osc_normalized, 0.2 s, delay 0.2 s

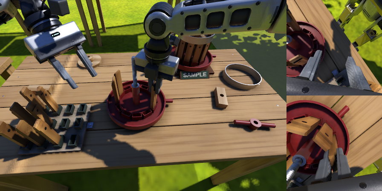R 427 -61 140, -1 -1 -100, -49 -87 1, 11. L 390 135 230, -40 -43 -81, -72 69 -1, 48. Base. Head -3 49. Camera 118 -5 466, 65 -4 -76, -6 -100 0

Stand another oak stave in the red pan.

[0.005, -0.001, 0.000, -0.005, 0.001, 0.000, 0.54, 0.016, 0.065, -0.023, 0.039, -0.044, -0.069, 0.42, 0.000, 0.000, 0.000, 0.000, 0.000]
